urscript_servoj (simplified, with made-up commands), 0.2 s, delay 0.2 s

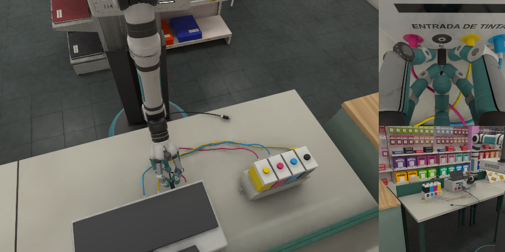R joints -6 75 106 -1 -49 143, 626 66 65, 73 9 -67, -47 -66 -59, 23, tips 0 -28 146, 27 -9 146, 6 6 146, 12 -17 93, -7 -4 146. Torso joints 940. Camera 920 45 897, -51 13 -85, 19 98 4
servoj([-0.1106, 1.3098, 1.8506, -0.0106, -0.8518, 2.5040])
rq_move(218)
set_thumb([0.000, -0.028, 0.146])
set_index([0.027, -0.009, 0.146])
set_middle([0.006, 0.006, 0.146])
set_ring([0.012, -0.017, 0.093])
set_little([-0.007, -0.004, 0.146])
set_torso([0.940])

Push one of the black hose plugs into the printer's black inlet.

servoj([-0.1128, 1.3123, 1.8479, -0.0102, -0.8509, 2.5060])
rq_move(223)
set_middle([-0.004, -0.003, 0.138])
set_ring([0.013, -0.017, 0.093])
set_little([0.004, 0.003, 0.138])
